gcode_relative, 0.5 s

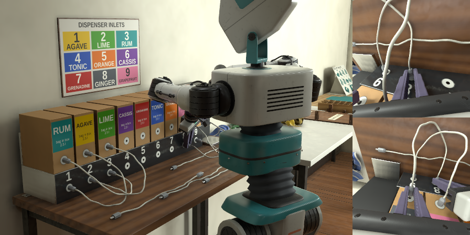R 636 -198 1008, 43 7 -90, -33 94 -9, 16. L 619 -96 902, 48 -20 -85, -31 87 -38, 16. Base. Camera -1018 1056 1451, 81 -54 -21, -56 -83 -1

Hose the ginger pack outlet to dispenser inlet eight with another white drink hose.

T1 G91 G1 X11.3 Y3.7 Z0.2 A0.0 B0.0 C0.5 S0.0
T2 G91 G1 X0.0 Y0.0 Z0.0 A0.0 B0.0 C0.0 S0.0
